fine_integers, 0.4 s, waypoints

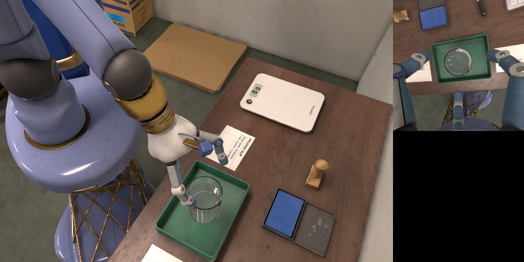R 337 279 177, 26 34 -90, 12 -94 -32, 101, tips 0 -59 147, 51 29 147, -51 29 147. Camera 642 191 723, -59 17 -79, 28 96 0
33746,27893,17685,-27674,-1107,-3950,10143,0,-5857,14694,5109,2904,14682,-5109,2909,14681

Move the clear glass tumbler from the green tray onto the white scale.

32892,28832,14780,-28644,810,-3301,10184,0,-5847,14695,5139,2921,14680,-5140,2919,14680
